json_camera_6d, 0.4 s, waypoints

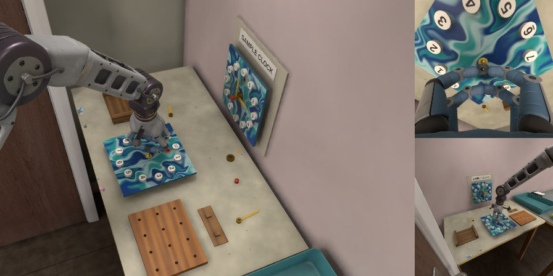R -171 22 1145, -5 58 82, -97 -21 10, 14, tips 19 -16 131, 18 14 131, -18 5 130, -18 -7 130. Base. Camera 1723, 7 -68 -73
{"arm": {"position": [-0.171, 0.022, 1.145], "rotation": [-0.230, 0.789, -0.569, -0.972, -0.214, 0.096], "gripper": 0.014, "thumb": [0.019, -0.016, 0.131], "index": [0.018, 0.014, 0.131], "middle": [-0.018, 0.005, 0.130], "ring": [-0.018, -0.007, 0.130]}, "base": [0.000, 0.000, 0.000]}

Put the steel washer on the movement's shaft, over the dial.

{"arm": {"position": [-0.172, 0.028, 1.152], "rotation": [-0.230, 0.790, -0.569, -0.972, -0.214, 0.096], "gripper": 0.000, "thumb": [0.019, -0.011, 0.129], "index": [0.018, 0.008, 0.128], "middle": [-0.018, 0.001, 0.127], "ring": [-0.018, -0.003, 0.128]}, "base": [0.000, 0.000, 0.000]}
